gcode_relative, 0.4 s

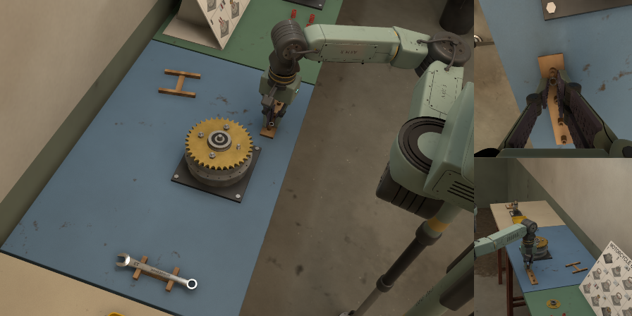R 567 -176 27, 0 0 -100, 100 0 0, 12. Base. Camera 337 621 903, 23 -57 -79, -89 -46 8

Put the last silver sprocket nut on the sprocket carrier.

G91 G1 X1.3 Y12.1 Z35.2 A0.0 B0.0 C-6.0 S6.1
